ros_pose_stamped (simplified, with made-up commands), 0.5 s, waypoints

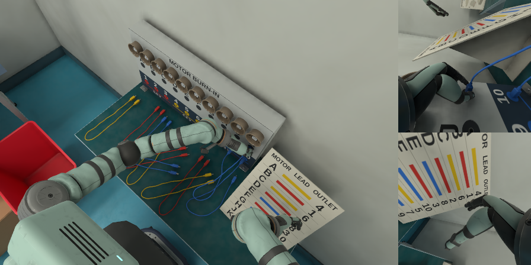R 460 -298 285, -10 -56 -82, 98 -18 0, 81, tips 13 -10 103, 18 89 104, 3 90 105. L 654 -44 185, 58 -26 -77, 1 95 -31, 10, tips 12 -24 104, 13 -55 106, 6 -36 55. Base. Camera 225 -132 1075, 36 27 -89, 66 -75 4
right_pose: {position: {x: 0.4596, y: -0.2979, z: 0.2846}, orientation: {x: 0.734, y: 0.610, z: -0.229, w: 0.192}}
right_gripper: {position: 0.0806}
right_thumb: {thumb_x: 0.0126, thumb_y: -0.0104, thumb_z: 0.1033}
right_index: {index_x: 0.0178, index_y: 0.0890, index_z: 0.1043}
right_middle: {middle_x: 0.0034, middle_y: 0.0896, middle_z: 0.1053}
left_pose: {position: {x: 0.6540, y: -0.0437, z: 0.1851}, orientation: {x: -0.045, y: 0.941, z: -0.150, w: 0.301}}
left_gripper: {position: 0.0097}
left_thumb: {thumb_x: 0.0120, thumb_y: -0.0235, thumb_z: 0.1040}
left_index: {index_x: 0.0132, index_y: -0.0552, index_z: 0.1057}
left_middle: {middle_x: 0.0058, middle_y: -0.0364, middle_z: 0.0554}
base: {forward: 0.0000, left: 0.0000, turn_left: 0.000}

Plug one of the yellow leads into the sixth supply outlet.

right_pose: {position: {x: 0.4597, y: -0.2980, z: 0.2845}, orientation: {x: 0.734, y: 0.610, z: -0.230, w: 0.193}}
right_thumb: {thumb_x: 0.0126, thumb_y: -0.0103, thumb_z: 0.1033}
left_pose: {position: {x: 0.6358, y: -0.0349, z: 0.2014}, orientation: {x: -0.045, y: 0.941, z: -0.151, w: 0.301}}
left_gripper: {position: 0.0114}
left_thumb: {thumb_x: 0.0119, thumb_y: -0.0221, thumb_z: 0.1040}
left_index: {index_x: 0.0129, index_y: -0.0564, index_z: 0.1057}
left_middle: {middle_x: 0.0048, middle_y: -0.0372, middle_z: 0.0615}
base: {forward: 0.0001, left: 0.0000, turn_left: 0.000}
